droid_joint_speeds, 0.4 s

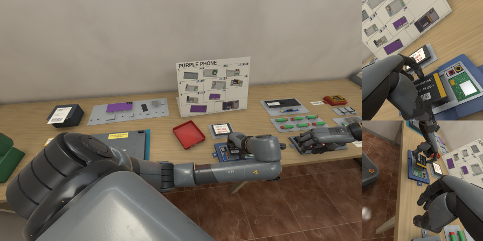R joints 62 39 -43 51 101 -91 -86, 651 -222 100, 0 -1 -100, -24 97 -1, 21, tips 17 28 124, 25 66 125, 6 66 125, -14 66 121. L joints 23 0 -45 90 -21 -110 93, 520 28 38, 0 -1 -100, -63 -78 1, 31, tips 17 -14 111, 27 -78 112, 6 -45 63, -14 -43 56. Torso joints 655. Base. Head 36 49. Camera 114 45 607, 53 38 -76, 59 -81 0

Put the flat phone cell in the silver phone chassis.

[0.00, 0.00, 0.00, -0.01, 0.00, 0.00, 0.00, 0.78, 0.000, 0.000, 0.000, 0.000, 0.000, 0.000, 0.000, 0.000, 0.000, 0.000, 0.000, 0.000, 0.02, -0.04, -0.02, -0.11, 0.00, 0.06, 0.05, 0.83, 0.000, 0.000, 0.000, 0.000, 0.000, 0.000, 0.000, 0.000, 0.000, 0.000, 0.000, 0.000, 0.000, 0.000, 0.000, 0.000, 0.00, 0.00]
